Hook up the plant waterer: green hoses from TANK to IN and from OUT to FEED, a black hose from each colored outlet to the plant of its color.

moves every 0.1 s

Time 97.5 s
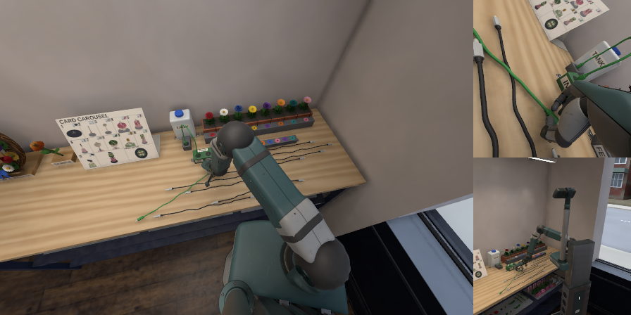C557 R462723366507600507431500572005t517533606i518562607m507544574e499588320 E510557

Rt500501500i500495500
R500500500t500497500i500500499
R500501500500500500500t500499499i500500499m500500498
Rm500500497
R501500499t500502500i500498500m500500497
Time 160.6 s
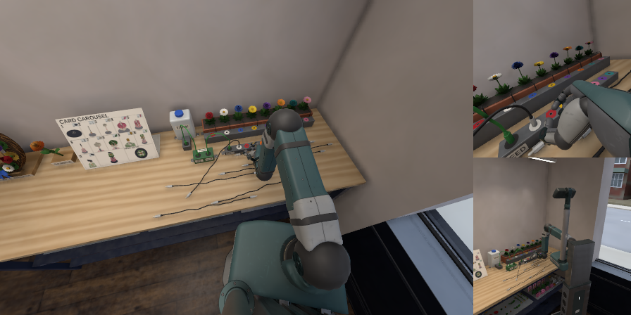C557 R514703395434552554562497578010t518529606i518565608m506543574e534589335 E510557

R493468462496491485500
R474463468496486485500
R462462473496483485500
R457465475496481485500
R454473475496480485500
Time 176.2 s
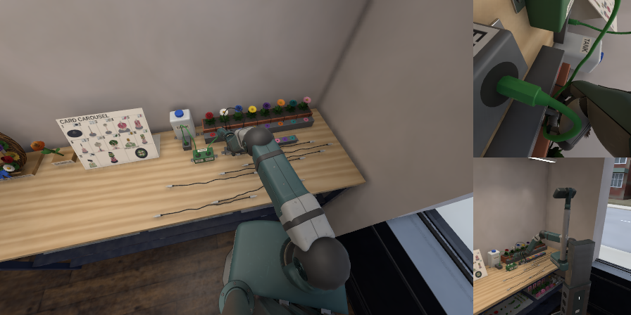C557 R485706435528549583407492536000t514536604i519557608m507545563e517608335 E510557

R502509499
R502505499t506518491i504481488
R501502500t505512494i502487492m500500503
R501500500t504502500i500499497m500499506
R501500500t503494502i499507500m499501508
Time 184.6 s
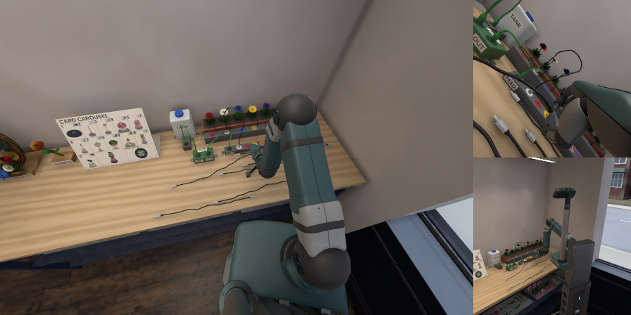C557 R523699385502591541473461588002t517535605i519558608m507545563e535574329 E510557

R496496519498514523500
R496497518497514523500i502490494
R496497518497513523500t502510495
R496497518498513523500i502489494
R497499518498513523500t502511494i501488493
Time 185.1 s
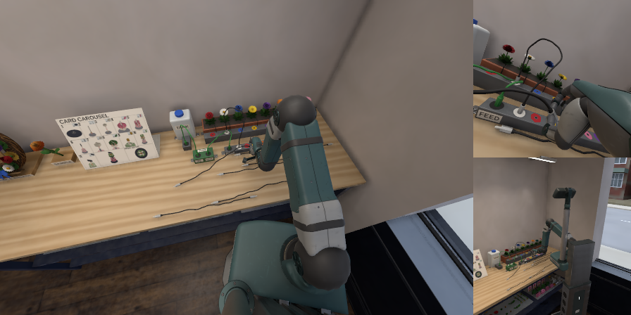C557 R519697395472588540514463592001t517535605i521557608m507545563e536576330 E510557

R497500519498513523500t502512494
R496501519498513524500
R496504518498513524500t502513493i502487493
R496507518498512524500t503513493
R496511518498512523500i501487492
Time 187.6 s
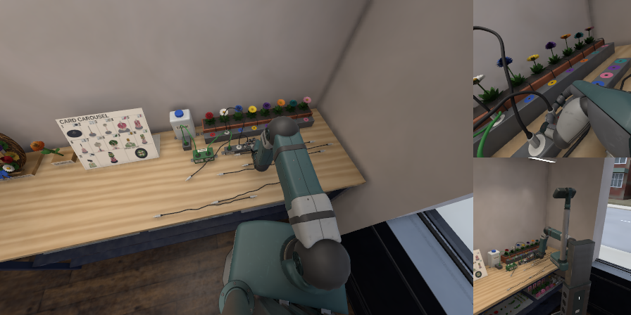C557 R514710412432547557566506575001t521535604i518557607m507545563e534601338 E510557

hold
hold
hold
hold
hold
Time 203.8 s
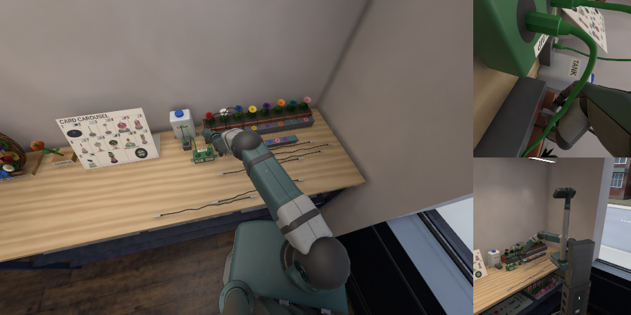C557 R462702430518551584404491526001t516534606i519557608m507545563e508607330 E510557

R502509500t505519488i504482488
R502512500
R502513499
R502516498i504482488
R502518498
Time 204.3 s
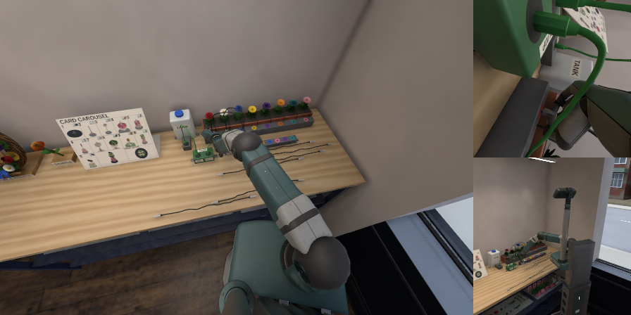C557 R462704430518550585404490526001t515535606i519557608m507545563e508610330 E510557

hold
R503515498
hold
hold
R502515499
R501516499
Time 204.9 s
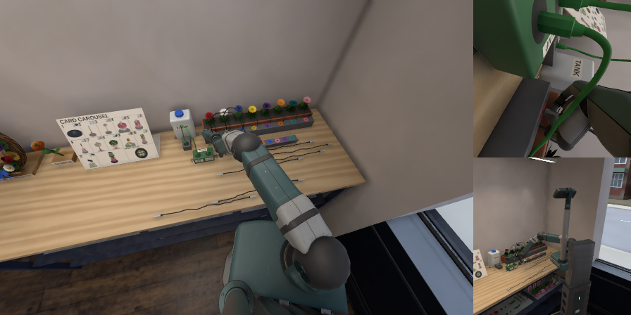C557 R462705430518550585404490526000t513536605i519557607m507545563e508610331 E510557

R502517499
R503519498
R503519499
R503517501
R501514500
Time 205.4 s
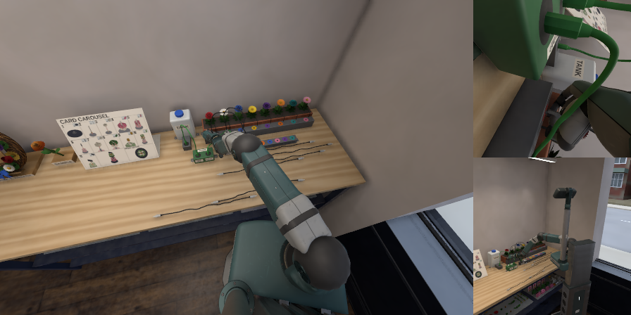C557 R462706431518550585404490526000t512536605i519557607m507545563e508612331 E510557

R500514499
R501515497
R502515496
R504514497
R505514498
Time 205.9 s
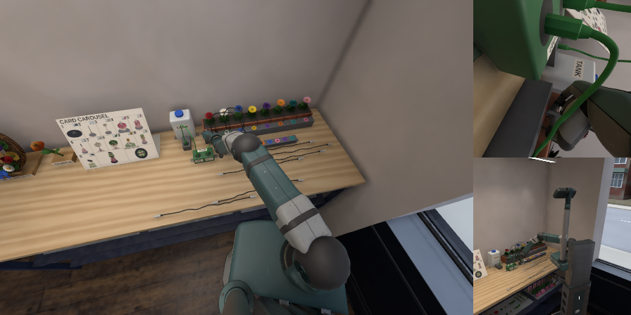C557 R462706430517550585404490526000t512536605i518557607m507545563e508611330 E510557

hold
R502514499
hold
hold
R502511499
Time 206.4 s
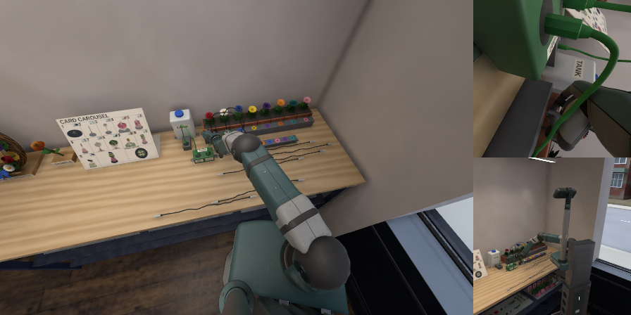C557 R462706430518550585404490526000t512536605i519557607m507545563e508612331 E510557

R502507499t508518490
R501504499t507512494i503487492m500500502
R501501499t505501499i500499498m500499507
R501501499t504494502i499507500m499500508
R501501500t504492503i499508500
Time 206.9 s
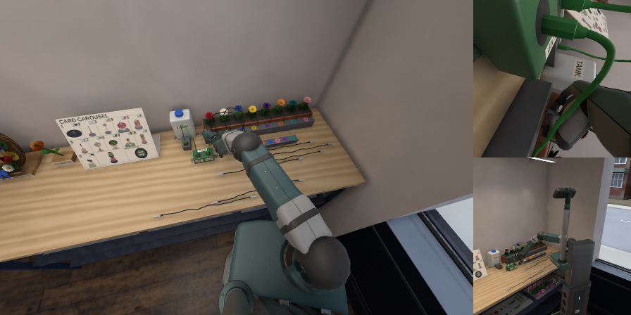C557 R463706429518551584404491526005t516532606i518561607m506544570e508610330 E510557

R501498500500500499500t503492503i499508500m500501503
R501495500500499498500t502495500i500503500m500500503
R500494501501499497500
R500494501t501499498m500499502
R500497500500500499500t500501499
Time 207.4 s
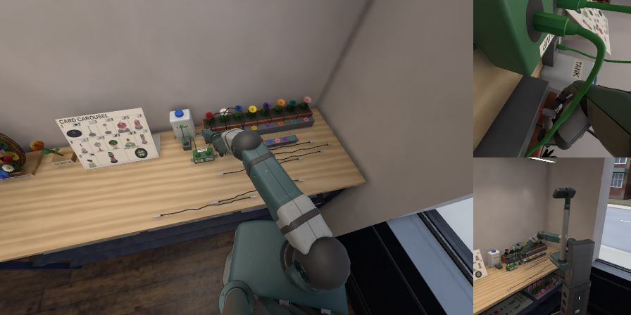C557 R463703429518550585403494525014t519526606i518566607m506544574e508608329 E510557

Rt499502500
hold
hold
R500496500
R499493501t500504500i500495501
R499492501
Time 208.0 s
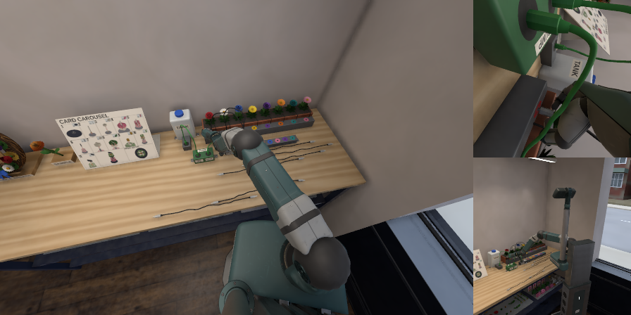C557 R462701429519550585403494524011t518529607i518565608m506544574e508606329 E510557

R499493500t500504500i500495500
Ri501494500
Rt500502500i501494500
R500500501500500499500t500502500i501494500
Rt500503500i501494500
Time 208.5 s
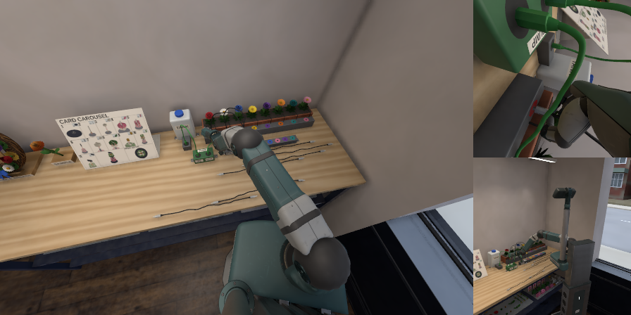C557 R462700429518550585403495524002t518533607i519557608m506544574e508605329 E510557

R500500500500500500500i501495499
Rt501505497i501494496m500500499
Rt501511494i502489493m500500497
Rt502516491i503485490
R501502499m500500497
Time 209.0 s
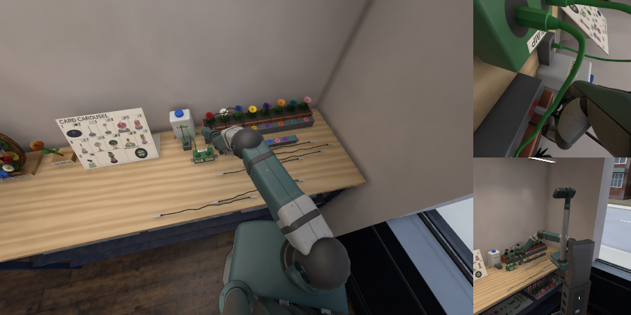C557 R462700430519550585403495524000t517535607i519553608m506544572e508605329 E510557

R502505499t502514492i503488492m500500497
R502509498t502515492i503487492m500500497
R502513498t502515492i503486491m500500497
R502517497m500500497
R502519497m500500497
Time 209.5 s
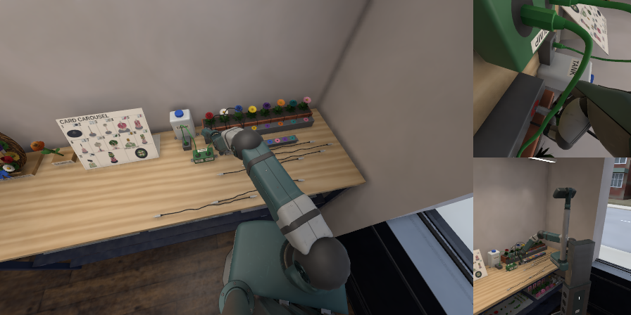C557 R462701430518549585403494524000t515536606i519553608m507544567e508607330 E510557

R503519497
Rm500500497
hold
hold
Rm500501499
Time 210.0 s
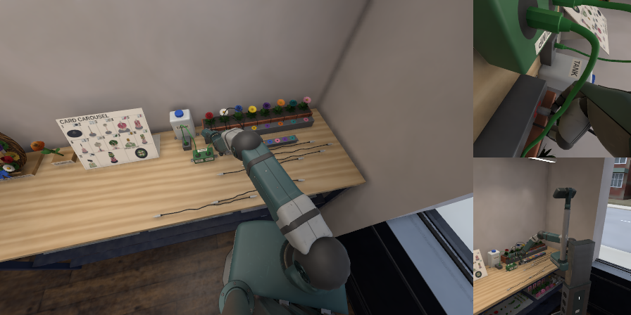C557 R462702430518549585403493525000t515537605i519553608m507544563e508608330 E510557

hold
hold
R502510498
R502506498t504513493
R502502499t504508495i502492494m500500503
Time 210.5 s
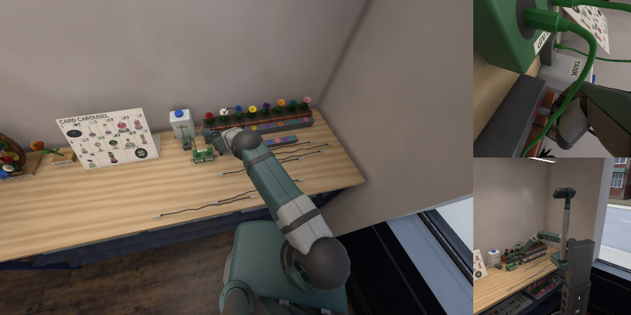C557 R462702430518550585403494524000t515537606i519553608m507545563e508607329 E510557

R502499499t503499499i500503498m500499506
R502499499t502493502i498511500m500499510
R501499499t501492501i498512500m500499508
Ri498509501m499500506
R500499500t500498500i499503500m499500504
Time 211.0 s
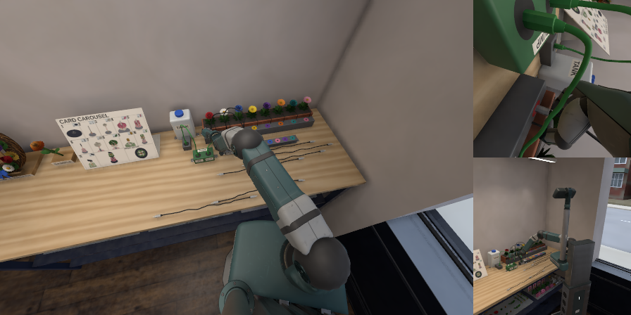C557 R463701429519550585403495524010t518529607i518565608m506543573e508605329 E510557

R500497497m500501503
R499493493i500499500
R498488489500499500500
R497483483500499500500m500500499
R497473474498499502500
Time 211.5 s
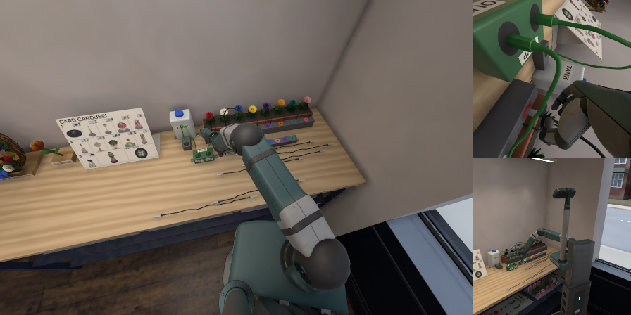C557 R461694422517551585403495522011t518529607i517565608m506544575e507598327 E510557

R499464466496499503500
R501459461494500504500
R505459458492501505500
R514465456489504507500
R523474454486507509500
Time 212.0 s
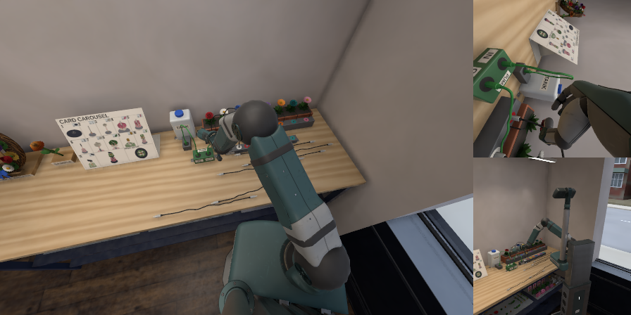C557 R465675400513564576404488527011t518529607i517565608m506544575e510569316 E510557

R533488454484510510500
R540500456483513510500
R543509459483515511500
R544514460483516511500
R543518460484517510500
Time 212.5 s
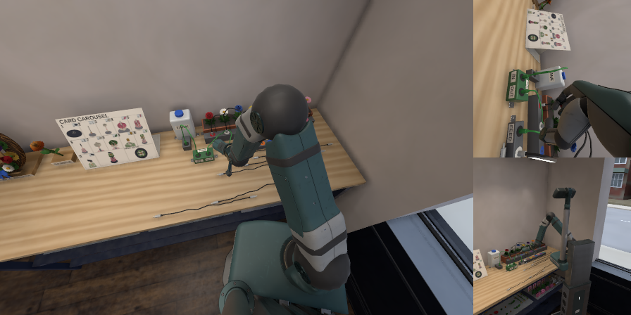C557 R484677377514584552416482552011t518529607i517565608m506544575e519554308 E510557

R543521461485517510500
R543524461485518510500
R542525462485519510500
R541527463486520510500
R540529463487520509500
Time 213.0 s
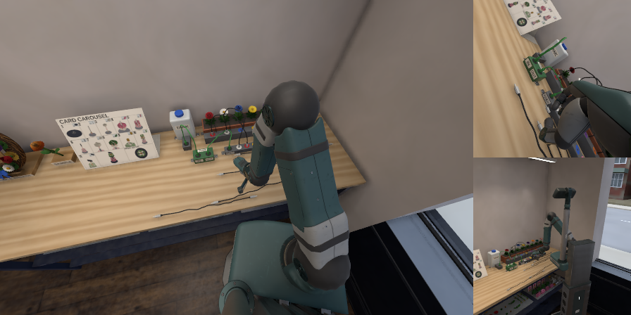C557 R508692352508598520447487584011t518529607i517565608m506544575e525555311 E510557

R539531464488520508500
R538534466489520508500
R534536470491519507500
R529535474492517506500
R522528480494514505500
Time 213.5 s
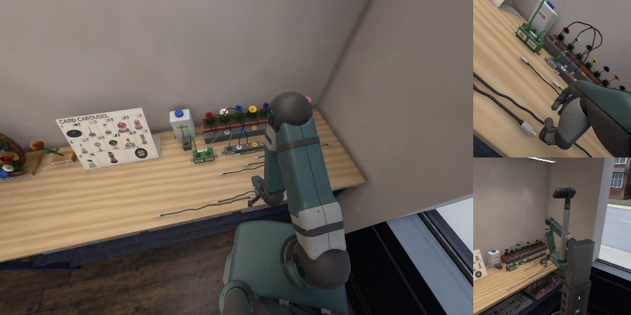C557 R525710334497600501481498598011t518529607i517565608m506544575e530571326 E510557

R515519486497509503500
R508510493498504501500
hold
R501500500500500500500
hold
